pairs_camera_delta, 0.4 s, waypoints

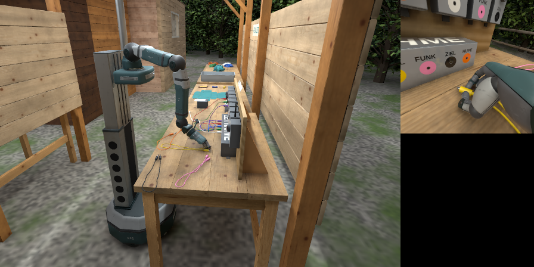R 54 94 1480, 54 68 50, 43 29 -86, 2, tips 18 34 106, 18 58 108, 6 44 63. Base. Camera 1509, 1 -92 -39

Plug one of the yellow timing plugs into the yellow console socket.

position x=-1 y=+2 z=+3 rotation rx=+4.2 ry=+1.3 rz=+2.6 grip=-2 thumb thumb_x=+0 thumb_y=+2 thumb_z=-1 index index_x=+1 index_y=-5 index_z=-2 middle middle_x=+0 middle_y=+0 middle_z=-1 | base forward=+0 left=+0 turn_left=+0.0
